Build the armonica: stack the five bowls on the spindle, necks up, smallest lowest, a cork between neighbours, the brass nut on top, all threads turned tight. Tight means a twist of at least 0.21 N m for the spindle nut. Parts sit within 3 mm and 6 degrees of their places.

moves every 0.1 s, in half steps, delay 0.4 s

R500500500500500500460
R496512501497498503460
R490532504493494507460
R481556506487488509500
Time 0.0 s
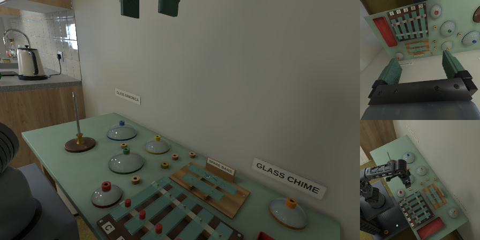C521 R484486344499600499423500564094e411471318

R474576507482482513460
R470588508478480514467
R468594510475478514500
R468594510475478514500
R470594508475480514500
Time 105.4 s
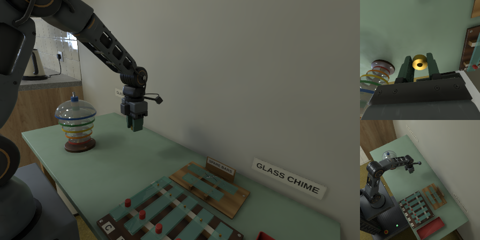C521 R459571410501600500573499432031e425478345

R415436531501474501500
R415442534499472501500
R409448534499470501500
R405460532500470500500
R402468529501470501500
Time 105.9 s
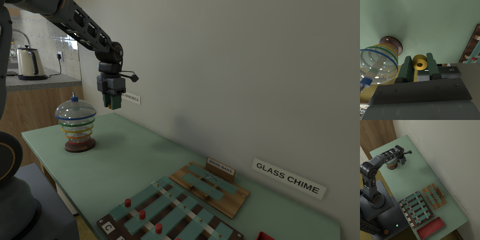C521 R434551418501600500589499454031e416475340

R400476526501470501500
R403484523500472500500
R421494517500478500500
R445498514500484503500
R474500507500492503500
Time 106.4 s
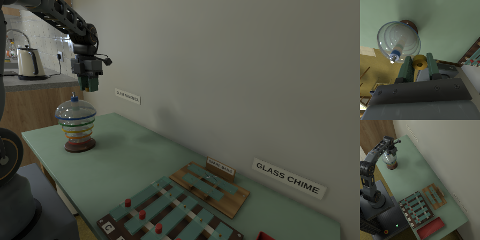C521 R411543426501600500597499477031e410476342

R491500502
R500500500500500500500
hold
hold
hold
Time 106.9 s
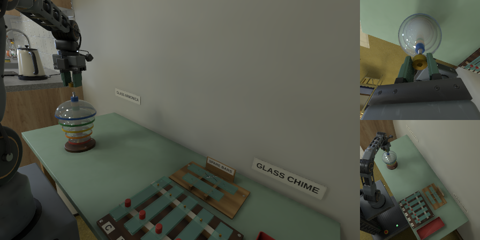C521 R398542429500600499599500490031e407477346

R501512499
R501524499
R501526499
R500522500
R500520500
R500520500
R500520500
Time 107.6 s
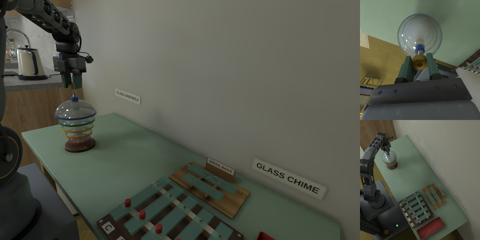C521 R398545429500600499599500490031e407477346

R500516500
R500510500
hold
hold
R501504501500542500500
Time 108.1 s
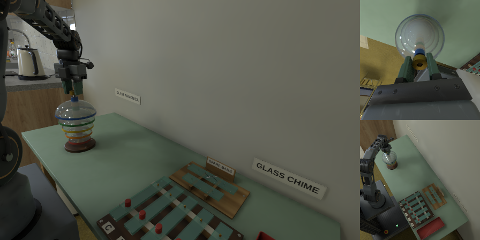C521 R398551429500600499599500490031e407478347

R499506501500586500500
R499506501500604500500
R499506501500606500500
R501506501500606500500
R501506501500606500500
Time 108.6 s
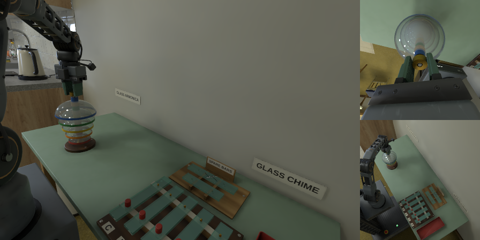C521 R398551429500600499588499452031e407478347

R501506501500606500500
R501506501500606500500
R501506501500608500500
R501506501500608500500
R501506501500606500500
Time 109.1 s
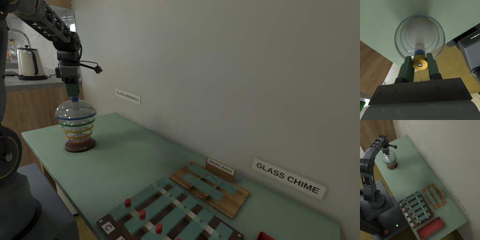C521 R398551429500600500520499402031e407478348

R500506500500606500500
R500506500500606500500
R500506500500606500500
R501506499500608500500
R501506499500608500500
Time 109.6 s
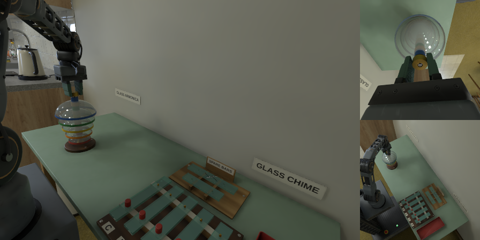C521 R398551429500600499430500428031e407478348

R501506499500606500500
R501506499500606500500
R500506500500608500500
R500506500500606500500
R500506500500606500500
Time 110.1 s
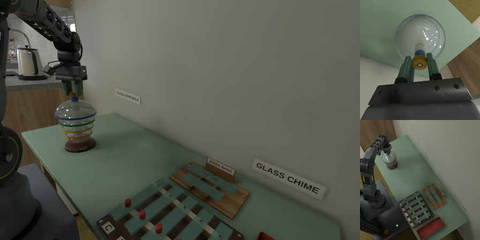C521 R398551429500600500401501517031e407478348

R500506500500606500500
R500506500500606500500
R500506500500608500500
R500506500500608500500
R500506500500606500500
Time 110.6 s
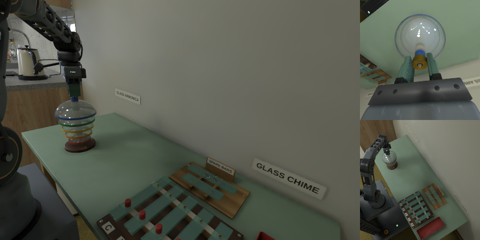C521 R398551429501600499458501591031e407478348

R500506500500606500500
R499506501500606500500
R499506501500606500500
R499506501500600500500
R499506501500564500500
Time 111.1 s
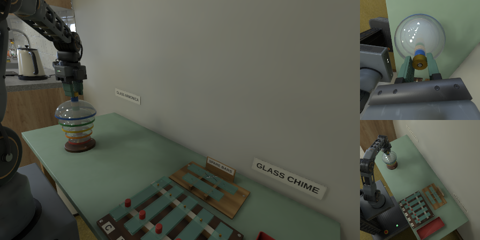C521 R398551429500600499552500586031e407478348

hold
R499504501500506500500
hold
hold
R500506500500500500510
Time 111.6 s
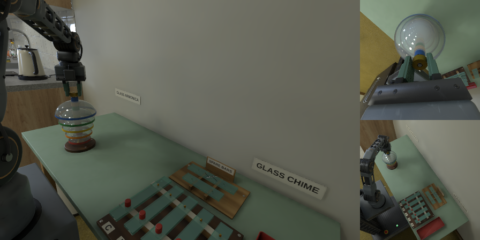C521 R398551429500600499594500535031e407478348

R501506501500500500508
hold
R500502500
R499498499500492500500
R500498500500454500500
R501500501500414500500
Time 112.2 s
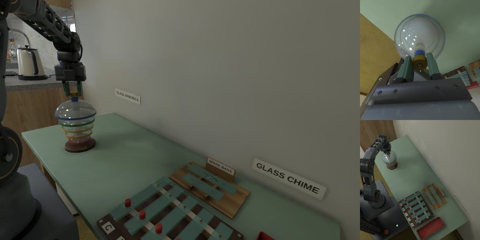C521 R398552429500600499594500534041e407478348

R500500500500396500500
R500500500500392500500
R500500500500390500500
R501500501500390500500
R500500500500390500500
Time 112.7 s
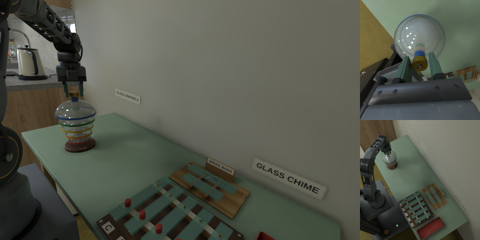C521 R398552429501600499571500570039e407478348

R500500500500392500500
R500500500500392500500
R500500500500390500500
R500500500500390500500
R500500500500390500500
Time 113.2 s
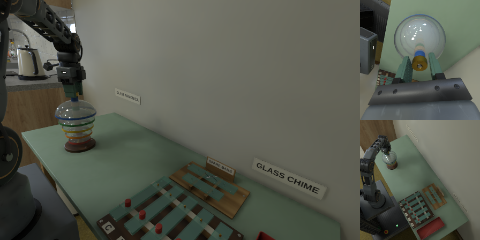C521 R398552429501600499479501598039e407478348

R499500501500390500500
R499500501500390500500
R500500500500392500500
R500500500499392499500
R500500500499390499500
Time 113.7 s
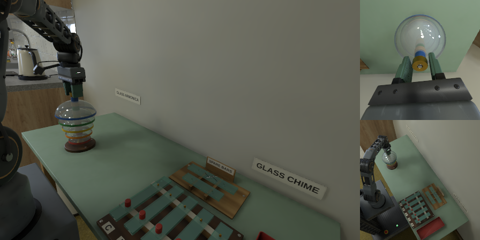C521 R398552429501600500406501534039e407478348

R500500500500390500500
R501500499500390500500
R500500497500390500500
R499500499500392500500
R500500500500392500500
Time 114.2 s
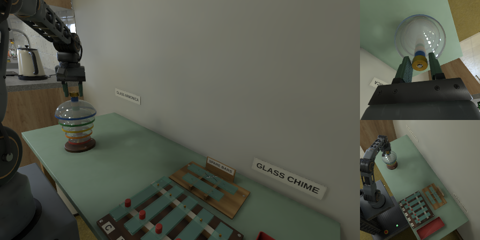C521 R398552429501600500428500431039e407478348

R500500500500390500500
R501500499500390500500
R501500499500392500500
R500500500500392500500
R500500500500390500500
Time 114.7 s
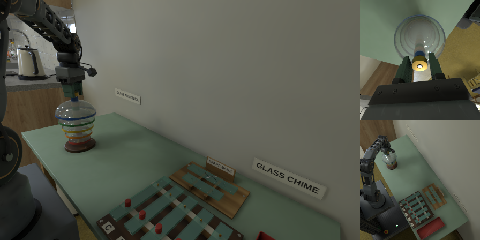C521 R398552429500600500510499400039e407478348

R500500500500398500500
R501500499500436500500
R500500500500476500500
hold
R500500500500500500461
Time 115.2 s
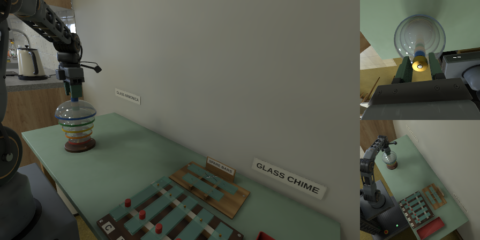C521 R398552429500600499593499463039e407478348

hold
hold
hold
hold
hold
R500500500500508500500
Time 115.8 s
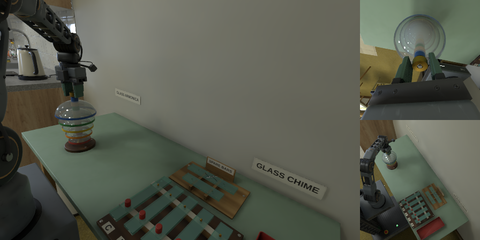C521 R398552429500600499596499473036e407478348

R500500500500546500500
R500500500500586500500
R500500500500606500500
R500500500500608500500
R500500500500608500500
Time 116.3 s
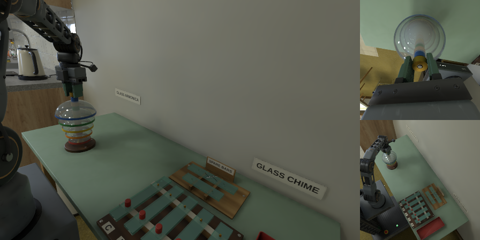C521 R398552429500600499592499460031e407478348

R500500500500610500500
R500500500500610500500
R500500500500610500500
R500500500500610500500
R500500500500608500500
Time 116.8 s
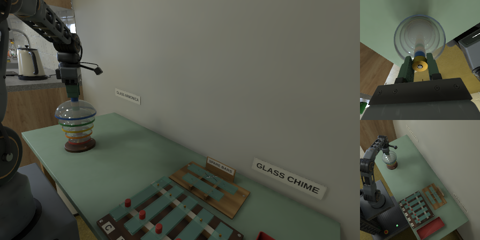C521 R398552429500600499517499401031e407478348

R500500500500608500500
R500500500500610500500
R500500500500610500500
R500500500500610500500
R500500500500610500500
